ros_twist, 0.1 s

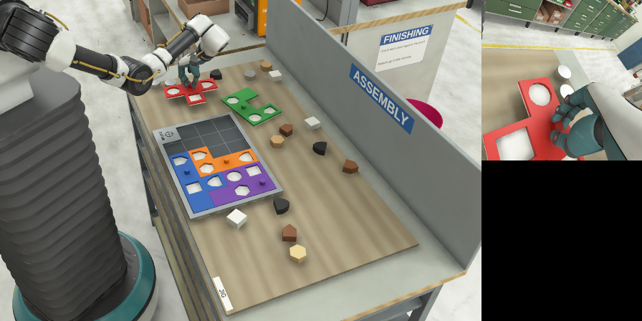R 538 -163 62, 0 0 -100, -11 99 0, 7, tips 15 35 124, 24 58 125, 7 58 125, -10 41 57, -22 41 52. Base. Camera -493 -1172 1021, 58 44 -68, 61 -79 0

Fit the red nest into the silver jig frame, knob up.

twist: {linear: {x: -0.029, y: -0.031, z: 0.105}, angular: {x: 0.00, y: -0.01, z: -0.48}}
gripper: {position: 0.000}
thumb: {thumb_x: 0.000, thumb_y: 0.000, thumb_z: 0.000}
index: {index_x: 0.000, index_y: 0.000, index_z: 0.000}
middle: {middle_x: 0.000, middle_y: 0.000, middle_z: 0.000}
ring: {ring_x: -0.009, ring_y: 0.007, ring_z: -0.007}
little: {little_x: 0.000, little_y: 0.000, little_z: 0.000}
cmd_vel: {linear: {x: 0.000, y: 0.000}, angular: {z: 0.00}}
